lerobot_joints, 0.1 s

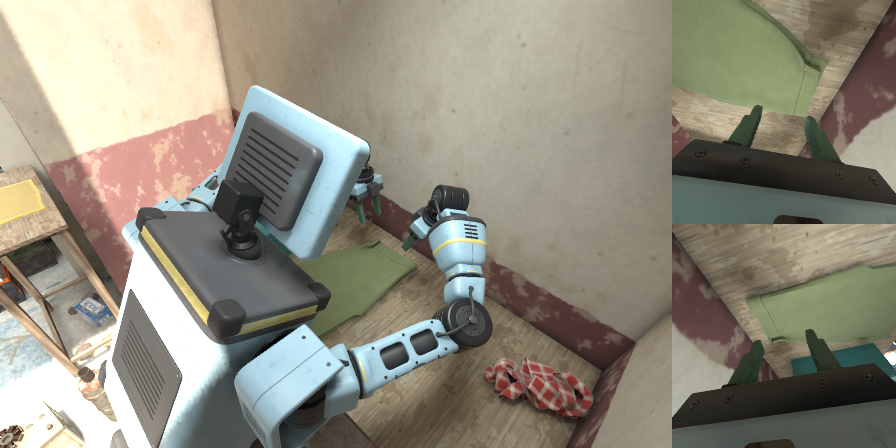R joints 118 24 -69 74 -85 93 -39, 603 -92 198, 0 35 -94, -100 0 0, 59. L joints 134 24 -98 74 116 -78 137, 602 82 188, -1 -33 -94, 100 -2 0, 59. Torso joints 366. Base. Camera -79 -483 924, 51 54 -66, 74 -67 2
{"right_j1.pos": 118.0, "right_j2.pos": 24.1, "right_j3.pos": -68.5, "right_j4.pos": 74.3, "right_j5.pos": -84.6, "right_j6.pos": 93.5, "right_j7.pos": -38.8, "right_grip.pos": 54, "left_j1.pos": 133.9, "left_j2.pos": 24.5, "left_j3.pos": -97.5, "left_j4.pos": 73.9, "left_j5.pos": 115.7, "left_j6.pos": -77.6, "left_j7.pos": 136.6, "left_grip.pos": 54, "t1.pos": 365.7, "forward.pos": 0.0, "left.pos": 0.0, "turn_left.pos": 0.0}

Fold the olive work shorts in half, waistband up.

{"right_j1.pos": 118.0, "right_j2.pos": 24.1, "right_j3.pos": -68.5, "right_j4.pos": 74.6, "right_j5.pos": -84.7, "right_j6.pos": 93.4, "right_j7.pos": -38.5, "right_grip.pos": 54, "left_j1.pos": 133.9, "left_j2.pos": 24.7, "left_j3.pos": -97.5, "left_j4.pos": 74.1, "left_j5.pos": 115.7, "left_j6.pos": -77.6, "left_j7.pos": 136.6, "left_grip.pos": 54, "t1.pos": 365.7, "forward.pos": 11.7, "left.pos": -13.4, "turn_left.pos": 2.3}
